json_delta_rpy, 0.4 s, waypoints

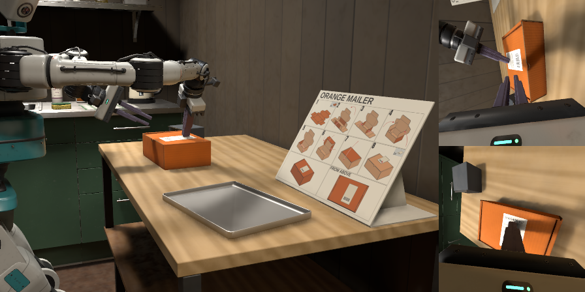R 610 -61 922, 10 49 -86, -8 -86 -50, 0. L 490 7 968, 87 -18 -46, -46 6 -89, 12. Base. Camera -114 -1413 1169, 53 83 -19, 84 -54 0

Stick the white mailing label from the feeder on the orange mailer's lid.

{"right": {"position": {"x": -16.2, "y": 0.9, "z": -9.9}, "rotation": {"roll": 0.1, "pitch": -0.8, "yaw": -0.2}}, "left": {"position": {"x": 19.6, "y": 86.4, "z": 33.2}, "rotation": {"roll": -1.2, "pitch": 16.0, "yaw": -6.5}, "grip": 0.39}, "base": {"forward": -0.1, "left": -0.1, "turn_left": 0.0}}
